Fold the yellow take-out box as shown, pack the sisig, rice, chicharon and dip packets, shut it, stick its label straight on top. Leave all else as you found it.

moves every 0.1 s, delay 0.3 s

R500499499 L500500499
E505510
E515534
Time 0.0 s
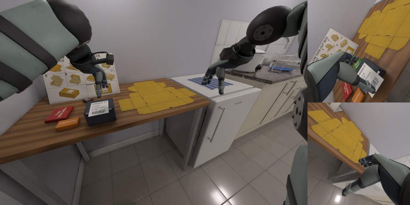C530 R554540349500600500482500598080t513490603i518589604m503590605r489590602e544516270 L448543348501600500519500402081t513510603i518411604m503411605r489410602e443521263 E490530

E528562
L499499498 E535579
E533574
E522550
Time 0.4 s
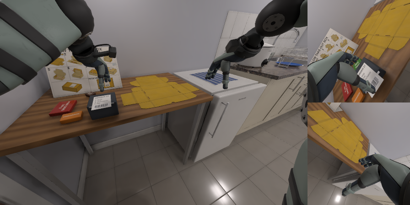C537 R560537347500600500487500599080t513490603i518589604m503590605r489590602e546513268 L455541351501600500513500401081t513510603i518411604m503411605r489410602e445519267 E493536

hold
hold
hold
hold
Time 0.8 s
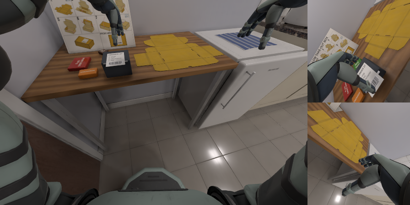C551 R572533341500600500498500600080t513490603i518589604m503590605r489590602e549509264 L468537357501600500502500400081t513510603i518411604m503411605r489410602e449515274 E500551

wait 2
R499500499
L500500499
R499500499e493495502 L500501499e493494501
Re488490503 Le487489501
Re486488504 Le484486501
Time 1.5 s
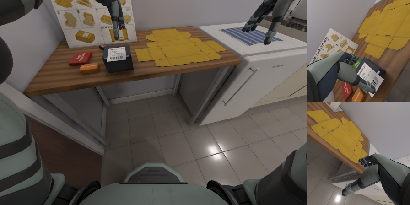C552 R573533341500600500499500600080t513490603i518589604m503590605r489590602e549509264 L469536357501600500502500400081t513510603i518411604m503411605r489410602e450514274 E500552

Re486487504 Le484485502
Re485486505 Le483484503
Re485485506 Le483484504
Re487485506 Le485484504
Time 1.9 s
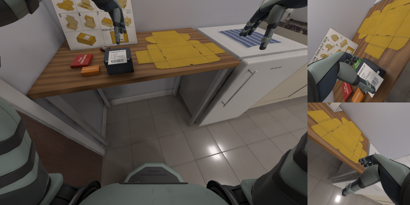C552 R573537341500600500499500600080t513490603i518589604m503590605r489590602e545509264 L469541357501600500502500400081t513510603i518411604m503411605r489410602e445514274 E500552

Re489486505 Le487486504
Re490488505 Le489488504
Re493490505 Le492490503
R499499499e495493504 L500499499e495492502
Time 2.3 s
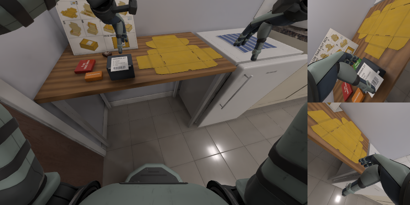C552 R573546341500600500499500600080t513490603i518589604m503590605r489590602e539511266 L469549357500600500502500400081t513510603i518411604m503411605r489410602e438515275 E500552

R500498498e497496503 Le497496502
hold
R500499499
hold
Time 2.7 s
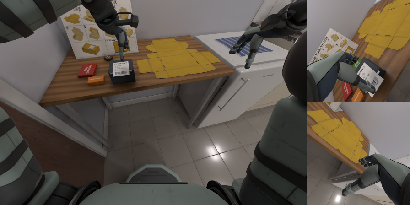C552 R573552340500600500499500600080t513490603i518589604m503590605r489590602e535512268 L469555357500600500502500400081t513510603i518411604m503411605r489410602e434516276 E500552

hold
hold
Re502498497
Re505495490
Re507493486
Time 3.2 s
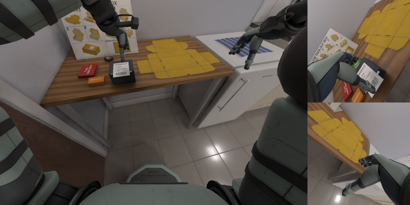C552 R573552340500600500499500600080t513490603i518589604m503590605r489590602e535513268 L469556357500600500502500400081t513510603i518411604m503411605r489410602e434517276 E500552

Re508493486
hold
R499500499e503498496
hold
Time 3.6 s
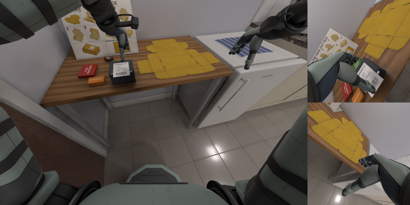C552 R573552340500600500499500600080t513490603i518589604m503590605r489590602e537511264 L469556357500600500502500400081t513510603i518411604m503411605r489410602e434517276 E500552

hold
hold
B501498501
B504493503
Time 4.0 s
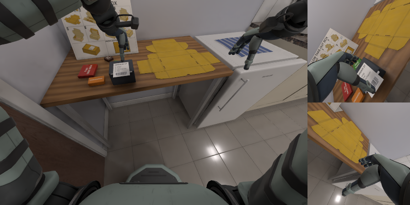C552 R573552340500600500499500600080t513490603i518589604m503590605r489590602e539509261 L469556357500600500502500400081t513510603i518411604m503411605r489410602e434517276 E500552

B510485506
B516477509
B521469512
L503500500500500500500 B525462515
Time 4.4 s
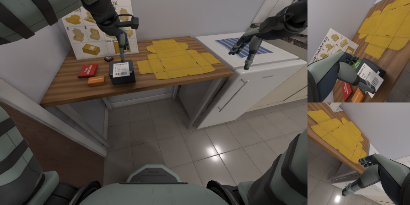C552 R573552341501600500499500600080t513490603i518589604m503590605r489590602e539509261 L469556357501600500502500400081t513510603i518411604m503411605r489410602e434517276 E500552

B529456518
B532451519
B534448520
B536446522
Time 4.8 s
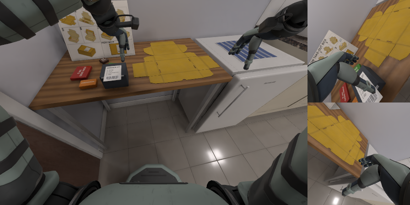C552 R573552341501600500499500600080t513490603i518589604m503590605r489590602e537509259 L469556357501600500502500400081t513510603i518411604m503411605r489410602e432517275 E500552

B537444523
B537444522
B537446522
B535448521
